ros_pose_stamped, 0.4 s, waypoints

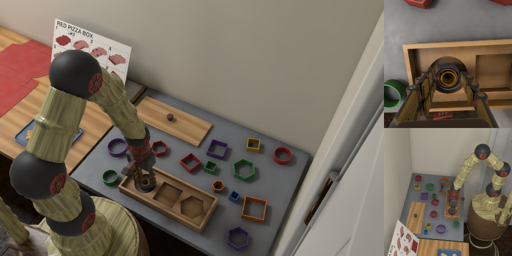R 344 -44 48, 0 0 -100, -16 -99 0, 49. Base. Camera -272 -452 1253, 59 21 -78, 34 -94 0
pose: {position: {x: 0.3443, y: -0.0439, z: 0.0482}, orientation: {x: -0.997, y: 0.081, z: 0.000, w: 0.000}}
gripper: {position: 0.0494}
base: {forward: 0.0000, left: 0.0000, turn_left: 0.000}

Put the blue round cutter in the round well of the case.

pose: {position: {x: 0.3444, y: -0.0435, z: 0.0482}, orientation: {x: -0.997, y: 0.080, z: 0.000, w: 0.000}}
gripper: {position: 0.0647}
base: {forward: 0.0000, left: -0.0004, turn_left: 0.000}
